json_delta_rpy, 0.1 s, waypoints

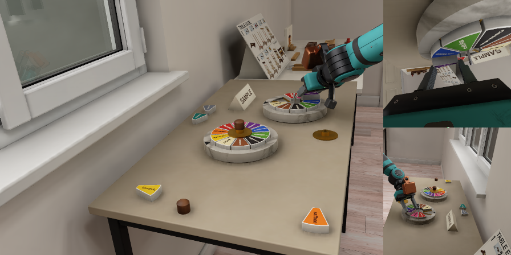R 488 -470 63, 35 -74 -58, 90 43 0, 53. Camera 551 712 447, 26 -89 -38, -97 -24 -10

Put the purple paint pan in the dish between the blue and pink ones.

{"arm": {"position": {"x": -0.3, "y": -0.5, "z": -13.3}, "rotation": {"roll": -0.5, "pitch": -0.3, "yaw": 0.0}, "grip": 0.39}}
